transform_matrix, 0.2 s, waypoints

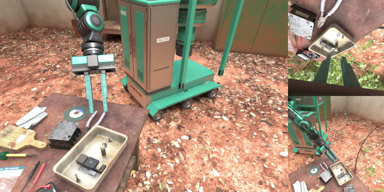R 751 579 139, 21 63 -75, -95 32 0, 30. Camera 834 1008 477, -41 -71 -57, -87 49 0
matrix: -0.237 -0.949 0.207 0.751 -0.710 0.315 0.630 0.579 -0.663 0.002 -0.748 0.139; gripper: 0.030

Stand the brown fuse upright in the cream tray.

matrix: -0.235 -0.949 0.209 0.751 -0.716 0.314 0.624 0.578 -0.658 -0.003 -0.753 0.142
